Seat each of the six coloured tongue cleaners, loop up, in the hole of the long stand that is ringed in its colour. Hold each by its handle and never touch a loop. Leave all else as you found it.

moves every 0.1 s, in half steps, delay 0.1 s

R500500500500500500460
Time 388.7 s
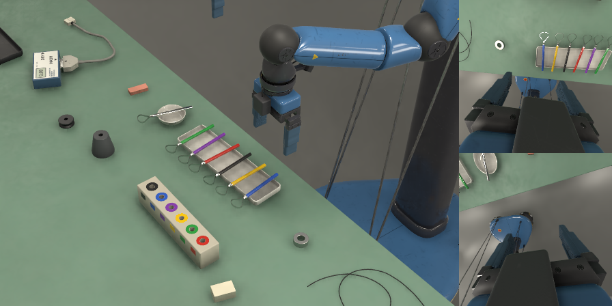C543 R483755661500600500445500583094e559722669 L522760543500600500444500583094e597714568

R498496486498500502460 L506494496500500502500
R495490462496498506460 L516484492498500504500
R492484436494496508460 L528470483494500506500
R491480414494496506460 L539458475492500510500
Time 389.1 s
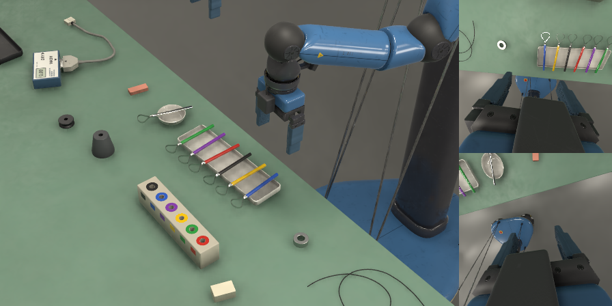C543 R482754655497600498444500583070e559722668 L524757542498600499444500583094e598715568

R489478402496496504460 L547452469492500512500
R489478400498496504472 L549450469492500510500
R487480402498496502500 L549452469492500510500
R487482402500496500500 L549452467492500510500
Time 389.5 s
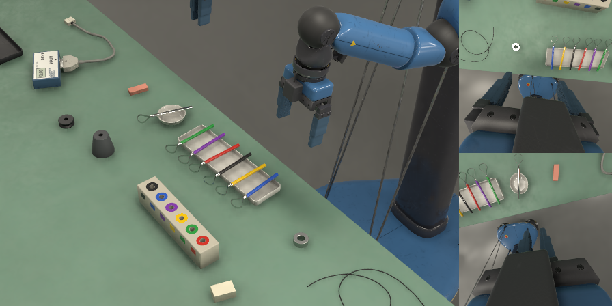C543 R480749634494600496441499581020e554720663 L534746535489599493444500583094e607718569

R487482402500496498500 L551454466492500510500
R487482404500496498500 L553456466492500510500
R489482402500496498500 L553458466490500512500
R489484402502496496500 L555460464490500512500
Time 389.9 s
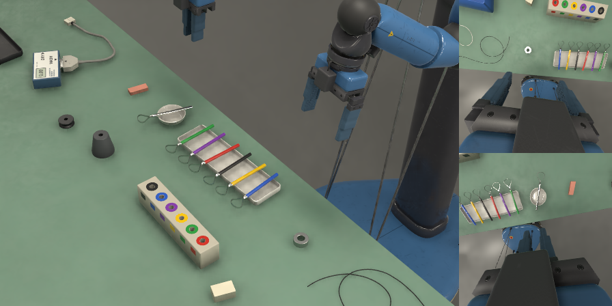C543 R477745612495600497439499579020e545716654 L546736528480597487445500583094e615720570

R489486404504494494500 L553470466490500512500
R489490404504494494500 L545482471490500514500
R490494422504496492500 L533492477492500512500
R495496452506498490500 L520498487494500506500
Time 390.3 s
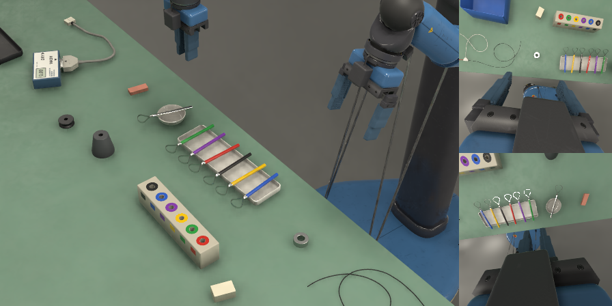C543 R475743591500600500436500577020e536709640 L557730521470593480445500583094e624722572

R497498478506498494500 L508500496
L500498500498498502500
hold
L502500502500500500500
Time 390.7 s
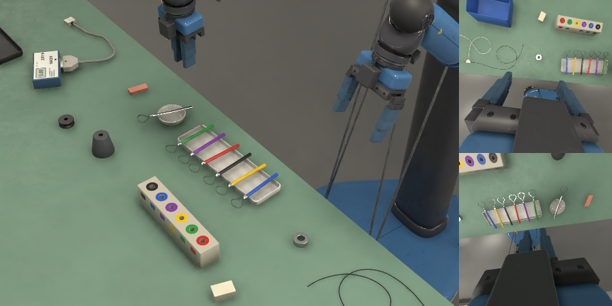C543 R474743586504600504435500576020e531703634 L558730519467592478444500583094e627722574

L502500500
hold
hold
hold
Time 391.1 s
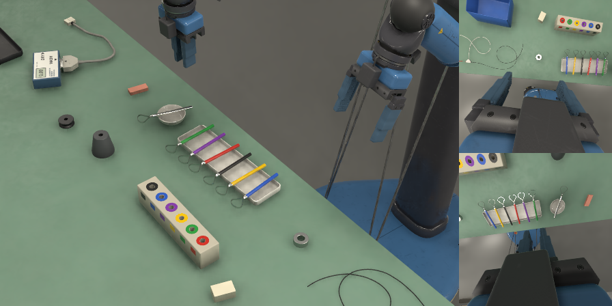C543 R474743586504600503435500576020e531704634 L558730520467592478444500583094e627722574

R500506500e498506500 L500506502e500506500
R500516500e498516500 L500516502e500516500
R500526500e498526500 L500526500e500528500
R500534500e498536500 L500534500e500536500
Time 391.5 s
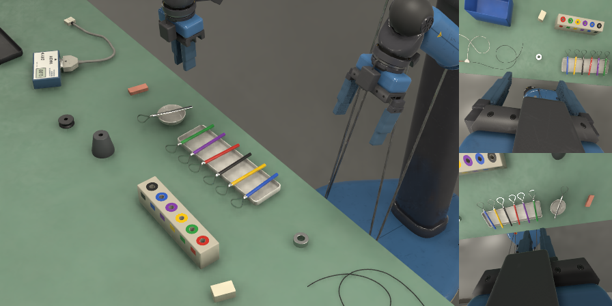C543 R474745586504600503435500576020e531705634 L558733520468592478444500583094e627724574

R500544500e500540500 L500544500e502540502
R500552500e500542502 L500552500e506540504
R500546500e500540502 L500546500e502540502
R502538502e500540500 L500538500e500540500
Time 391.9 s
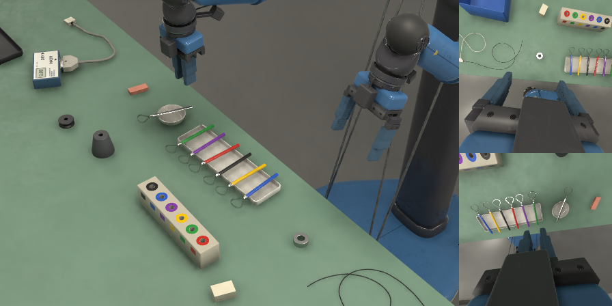C543 R474756586504600504435500576020e532714634 L558743520468592478444500583094e628733575

R500536502e500538500 L500536500e498540498
R500540500e498540500 L502540500e500540500
R500542500e498540500 L502542500e500542500
R500538500e498540500 L500538500e498540498
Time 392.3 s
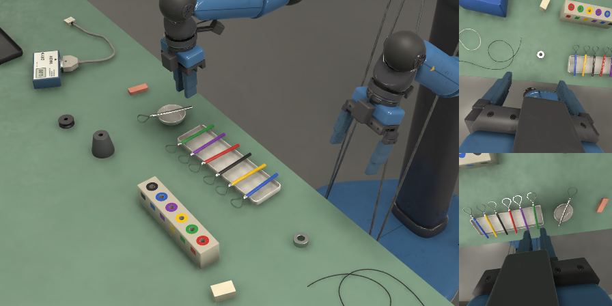C543 R474765586504600503435500576020e532723634 L558752520468592478444500583094e628742575

R500538500e500540500 L500538500e498540498
R500540500e500540500 L500540500e500540500
R502538500e500540500 L500538500e500540500
R502538500e500538500 L500538500e500540500
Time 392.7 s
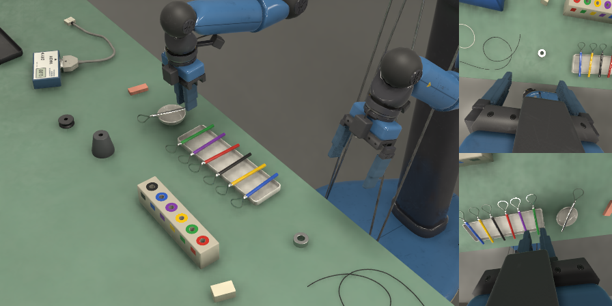C543 R474774586504600503435500576020e532732634 L558761519468592478444500583094e628751575

R500538500e498538500 L500538500e500540500
R500538500e498538500 L500538502e500540500
R500536500e498538500 L500536502e498540500
R500538502e500540500 L502538500e500540500
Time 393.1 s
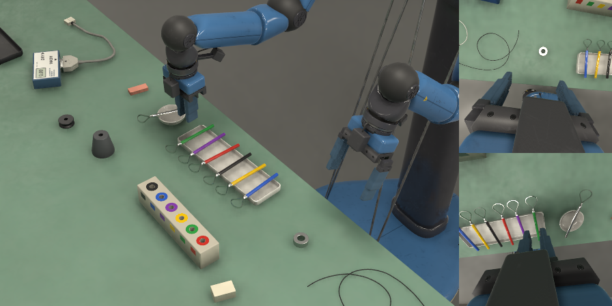C543 R474782586504600503435500576020e532741634 L558770520468592478444500583094e628759575

R500538502e500540500 L500538500e500540500
R500540500e500540500 L500540500e500540500
R500538500e498538500 L500538500e498540498
R502530500e498538498 L500532500e496540496
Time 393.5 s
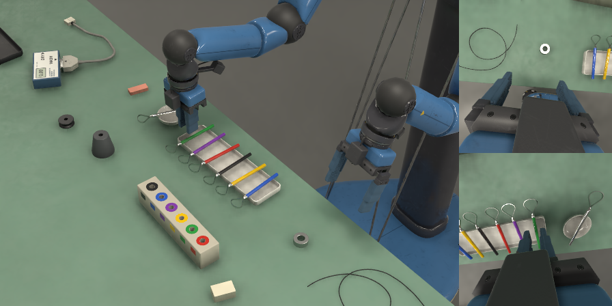C543 R474791586504600503435500576020e532750634 L558779520468592478444500583094e628768575

R500520500e498532498 L500520500e494532494
R500510500e498516498 L500510500e496516496
hold
L502500502
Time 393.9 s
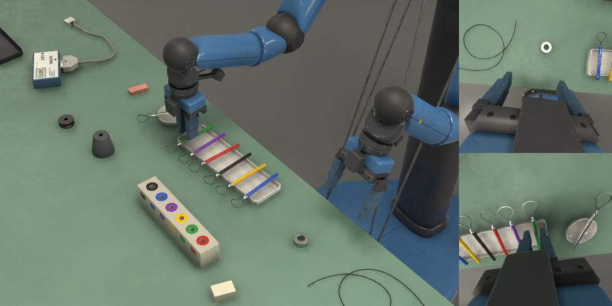C543 R474795586504600503435500576020e531756634 L558783519468592478444500583094e627775574

hold
hold
R500504500502500498500
R502514500508500490500
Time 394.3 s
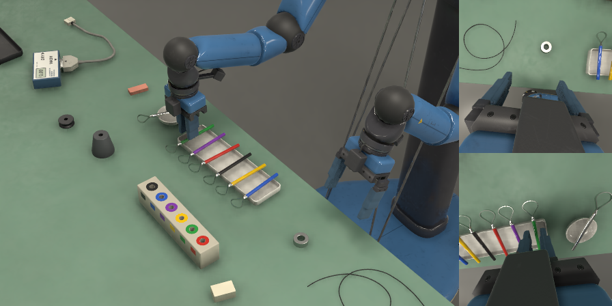C543 R474795586504600504435500576020e531756634 L558783520467592478444500583094e627775574

R502522502515500482500
R502524502519500477500
R502522502519500477500
R502514502519502477500
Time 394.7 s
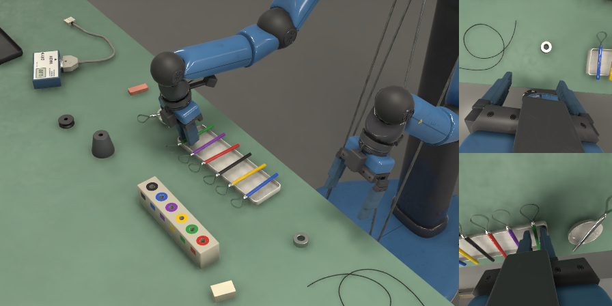C543 R475800587518597515435500576020e526750630 L558783520468592478444500583094e627775574

R502506502517502479500
R502500500510500488500
hold
R500500500500500500500
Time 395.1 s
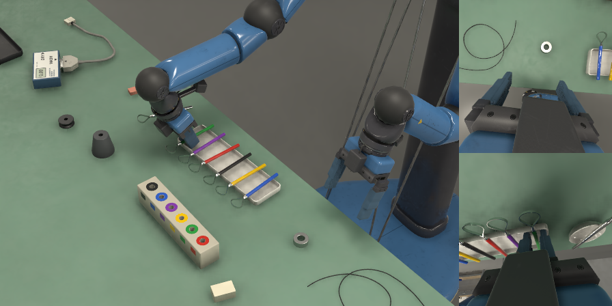C543 R475801587530592525435500576020e519739623 L558783520468592478444500583094e627775574

R500500502500500500480
hold
R500500500
hold
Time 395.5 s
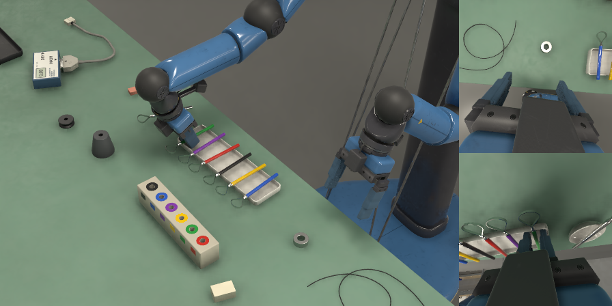C543 R475801587530592525435500576019e518739623 L558783520468592478444500583094e627775574

hold
hold
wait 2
R492484492494500508500
R486470484488500516500
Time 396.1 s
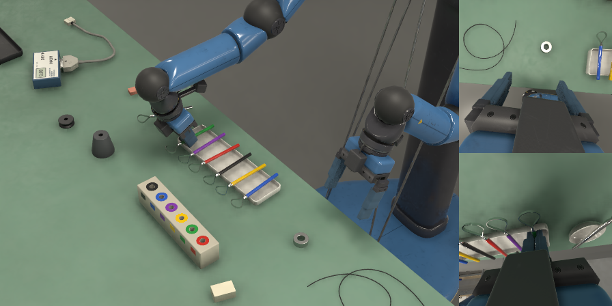C543 R475801587530592525435500576007e518739623 L558783520468592478444500583094e627775574

R491462474483502521500
R499456462479502527500
R506456448477500529500
R512458434477500529500
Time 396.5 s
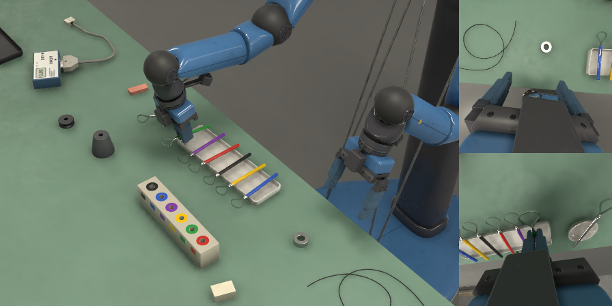C543 R473793581514598513436499577007e524746626 L558783520468592478444500583094e627775574

R516460419477500529500
R517462411477502529500
R519462405477502529500
R523464401477500529500
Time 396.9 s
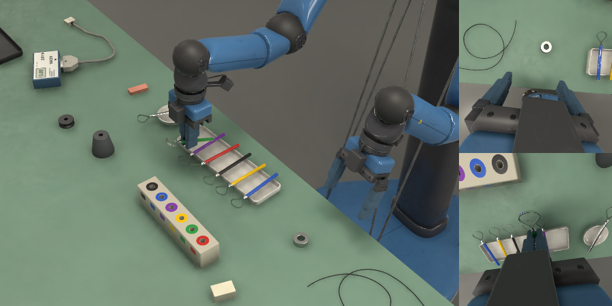C543 R476784564492600495437499578007e532750623 L558783520468592478444500583094e627775574

R523468397475500531500
R523472395475500531500
R521474397477502529500
R517476401477502529500
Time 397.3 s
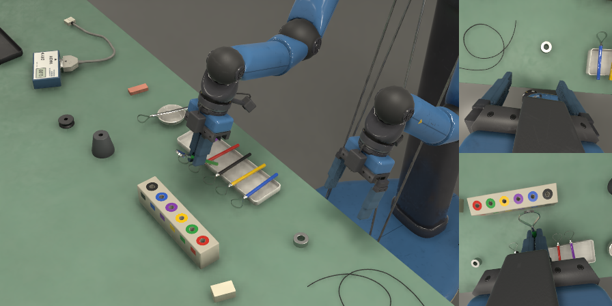C543 R481777541470593477437499578007e540750617 L558783520468592478444500583094e627775574

R511480408475500531500
R507484416475500531500
R500486428475500529500
R492490440475500531500
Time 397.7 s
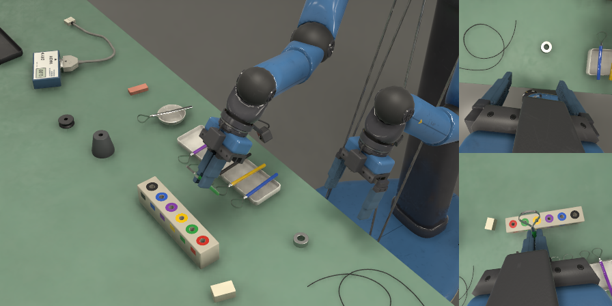C543 R484772520450578462439499579007e546748612 L558783520468592478444500583094e627775574

R485494456477502531500
R479498471477502529500
R477500481477502529500
R480502489479500527500
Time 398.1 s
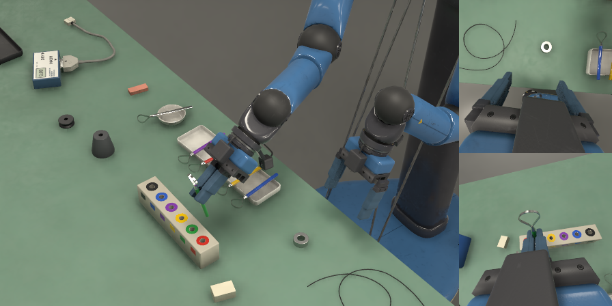C543 R481771510435557451440500580007e550750612 L558783520468592478444500583094e627775574

R486506492485500520500
R490508496490500514500
R496506498
R498506500
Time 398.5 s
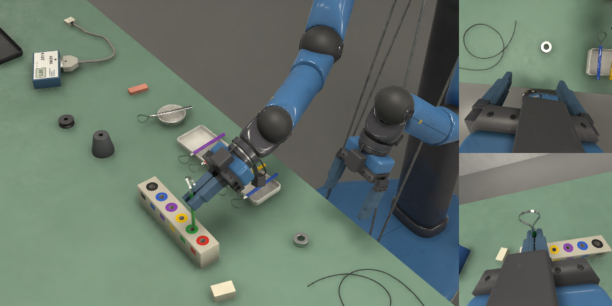C543 R478772507427540445440500580007e551752614 L558783520468592478444500583094e627775574

hold
hold
hold
R500502502
R500504500
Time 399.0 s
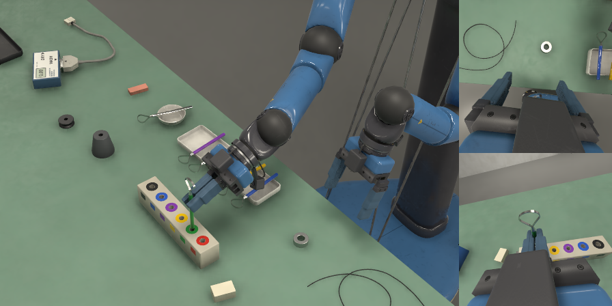C543 R478772507427539445440500580007e551752614 L558783520468592478444500583094e627775574

R498508500
R500510500
R500510500
R500510500
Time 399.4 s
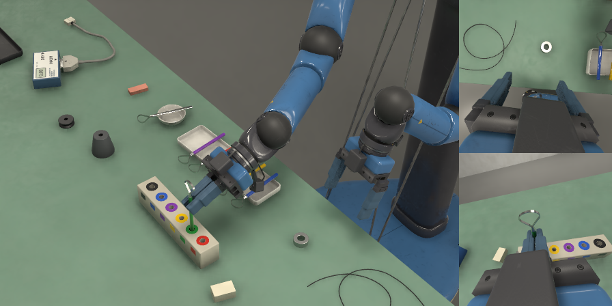C543 R477774507427539445440500580007e551752614 L558783520468592478444500583094e627775574

R500510502
R500510502
R500510500
R500510500
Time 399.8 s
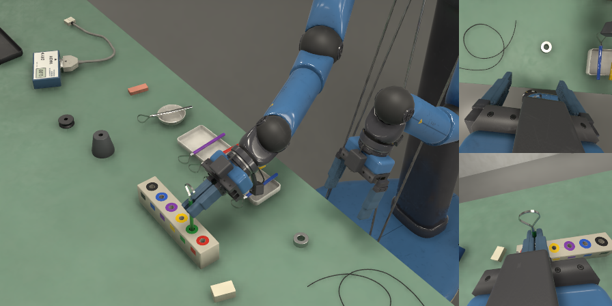C543 R477777507427539445440500580007e551752614 L558783520468592478444500583094e627775574

R502510500
R502510500
R500510500
R500510500
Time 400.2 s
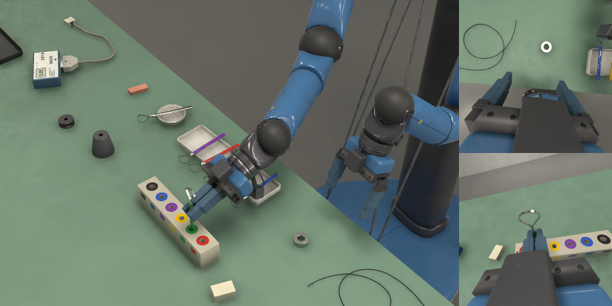C543 R477779507427539445440500580007e551752614 L558783520468592478444500583094e627775574

R500512500
R500510500
R500510502
R500510502
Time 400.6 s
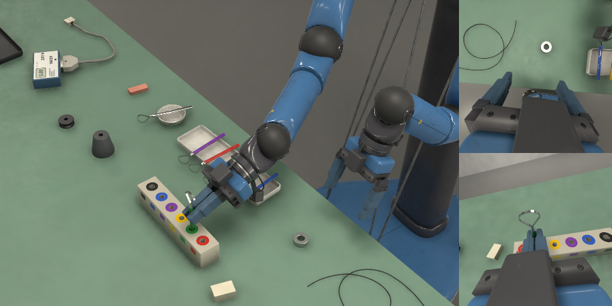C543 R477782507427539445440500580007e551752613 L558783520468592478444500583094e627775574

R500510500
R500510500
R502510500500500500513
R502508500
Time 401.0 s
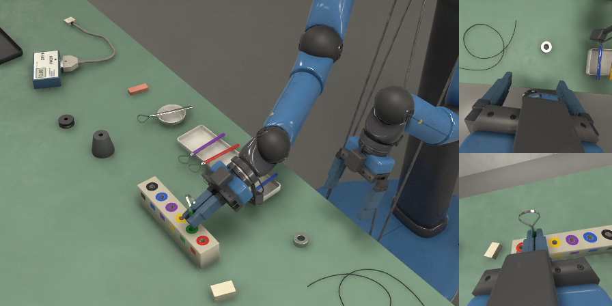C543 R477784507427539445440500580007e551751613 L558783520468592478444500583094e627775574

hold
hold
hold
hold
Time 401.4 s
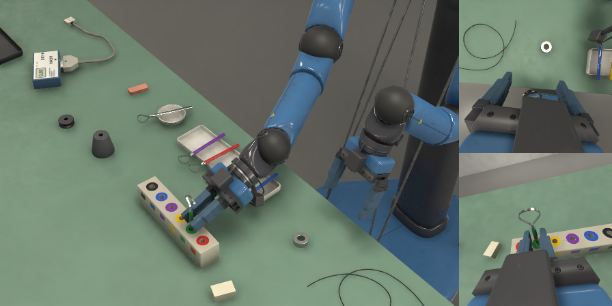C543 R478785507427539445440500580020e551751613 L558783520468592478444500583094e627775574

hold
hold
R502498502
R510496510506500492500
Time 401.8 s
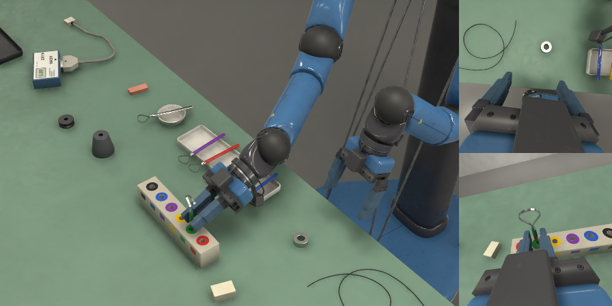C543 R478785507427539445440500580020e551751613 L558783520468592478444500583094e627775574

R525494521514500484500
R543492535519498477500
R551494548523496473500
R544498561523496471500
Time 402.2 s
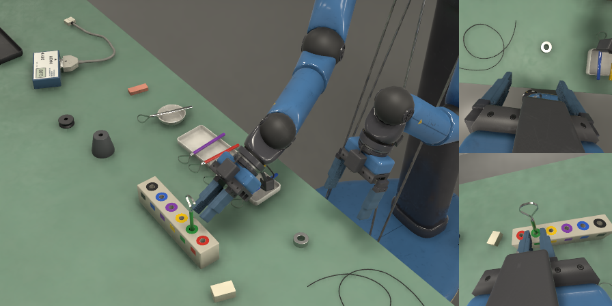C543 R484784513433555449439499579020e553755616 L558783520468592478444500583094e627775574

R528500573525498469500
R511504586525498469500
R499506596525496471500
R493508604525496471500
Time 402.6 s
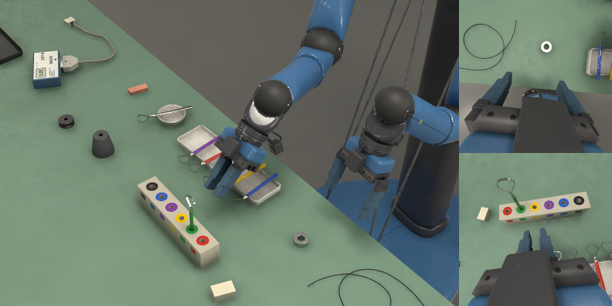C543 R490784530449576460436499577020e553759623 L558783520467592478444500583094e627775574

R489512610525498471500
R485516612525498471500
R481518611525498471500
R479520605527498471500
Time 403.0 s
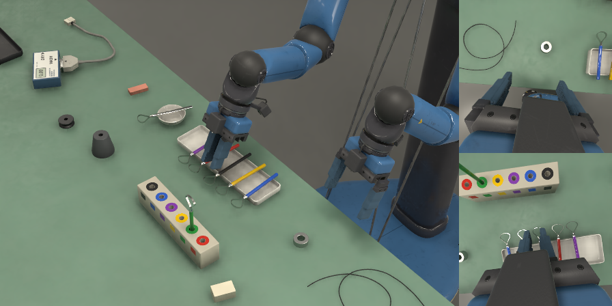C543 R487787554469591474434499575020e549762630 L558783520467592478444500583094e627775574

R481522597527498469500
R480522581525498469500
R480522565525500471500
R485520542525500473500
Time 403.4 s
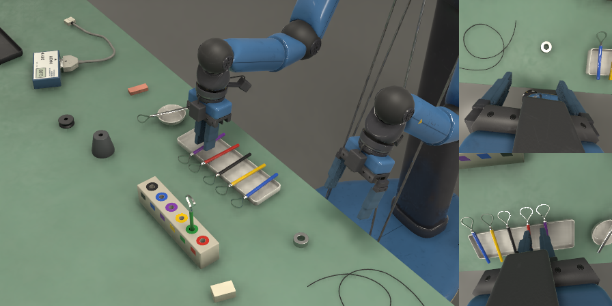C543 R483791573491599491432500573020e541761634 L558783520467592478444500583094e627775574

R491516522521498477500
R496510508512498488500
R500506502
hold
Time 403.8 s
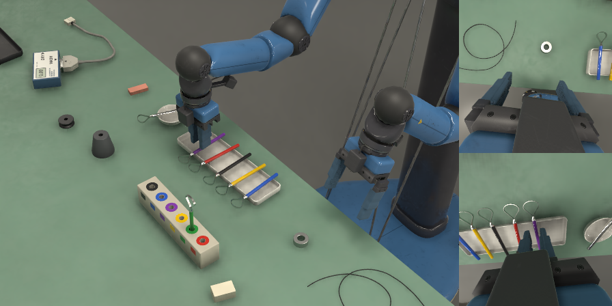C543 R481795578504600503431500572020e534756630 L558783520468592478444500583094e627775574

hold
hold
hold
R500512502510500492500
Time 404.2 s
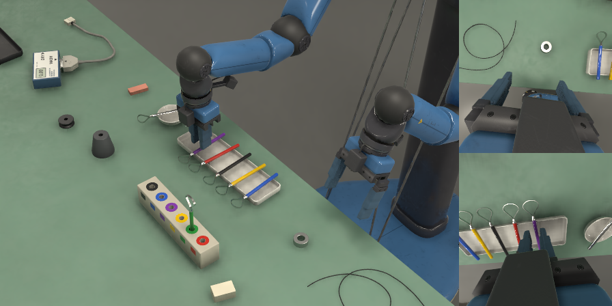C543 R482795578504600503431500573020e534756630 L558783520468592478444500583094e627775574

R502524504517500481500
R502524504519500477500
R502520504521500477500
R502512502521500479500
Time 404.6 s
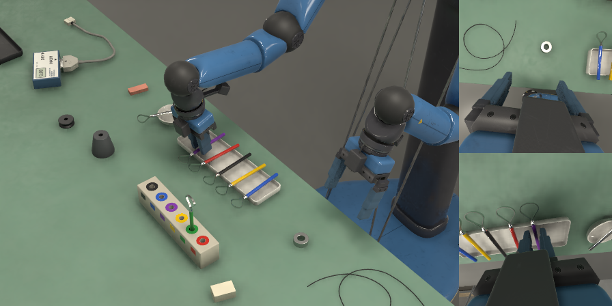C543 R482800579518597516431500573020e530750626 L558783520468592478444500583094e627775574

R502506500519500481500
R502500500512500488500
hold
R500500502
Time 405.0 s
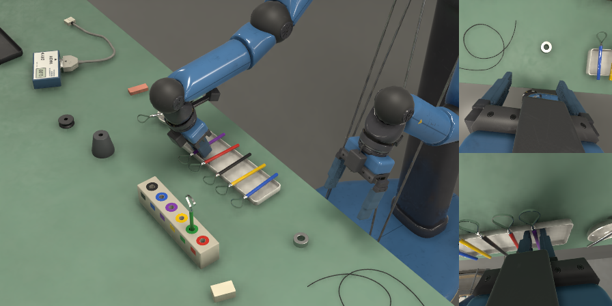C543 R482801579529592527431500573020e522739619 L558783520468592478444500583094e627775574

R500500502498500500480
hold
hold
hold
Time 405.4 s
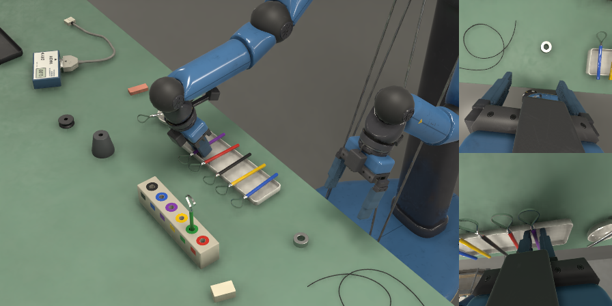C543 R482801579529592526431501573019e522739619 L558783520468592478444500583094e627775574

hold
hold
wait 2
R492486490494500508500
R483474480488502516500
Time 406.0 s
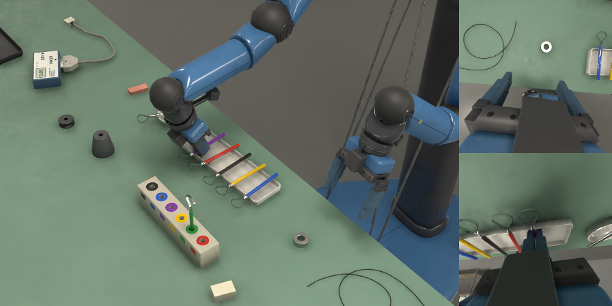C543 R482801579529592526431501573007e522739619 L558783520468592478444500583094e627775574

R481466475483502523500
R483460466477502527500
R487456458475502527500
R488458450477502527500
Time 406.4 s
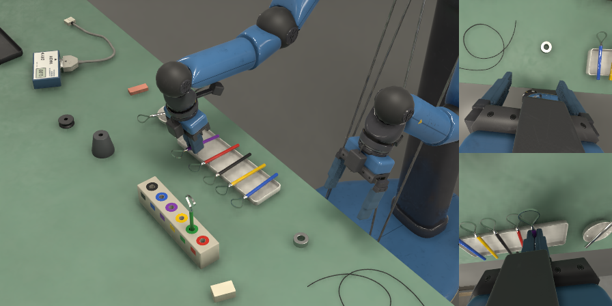C543 R478794573513598513432499574007e527745622 L558783520468592478444500583094e627775574

R490460444477502529500
R494462440475502529500
R496462436475502529500
R498464434477502529500
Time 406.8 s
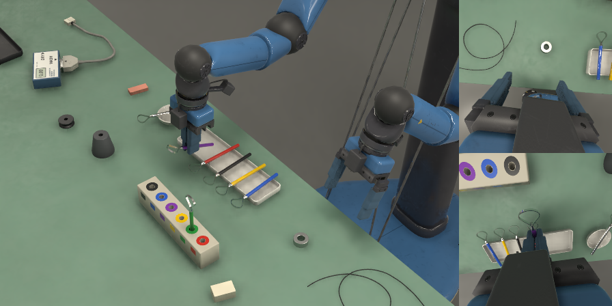C543 R476785561492600495434498575007e532749622 L558783520468592478444500583094e627775574

R498466434477502529500
R496470434475502529500
R494474436475502529500
R494476438475502529500
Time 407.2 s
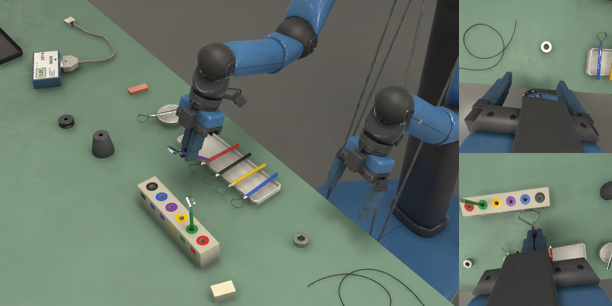C543 R476777546470593477435498576007e537751620 L558783520468592478444500583094e627775574

R492480442475502529500
R490482446475502529500
R489486452475502529500
R483490459475502531500
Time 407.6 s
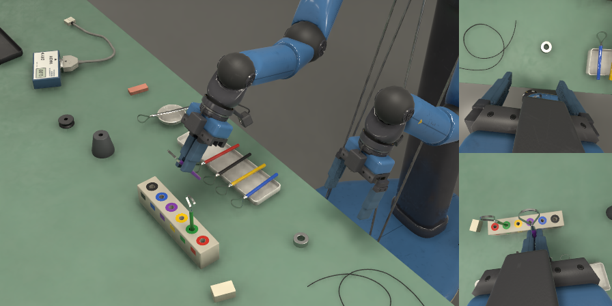C543 R474773533451578462437498578007e543753619 L558783520468592478444500583094e627775574

R479494467475502531500
R477498477477502529500
R477498483477502529500
R480502489479502527500
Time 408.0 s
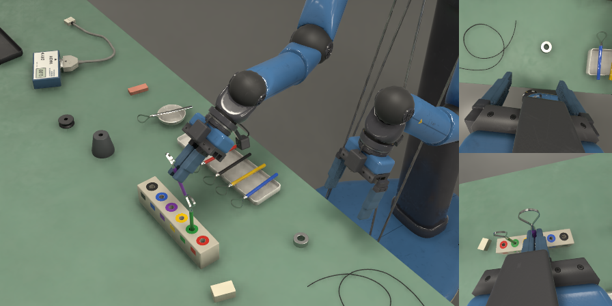C543 R469771525435557450439499579007e547756622 L558783520468592478444500583094e627775574

R486504492483502519500
R492508494490500510500
R496508498496500506500
R500506500
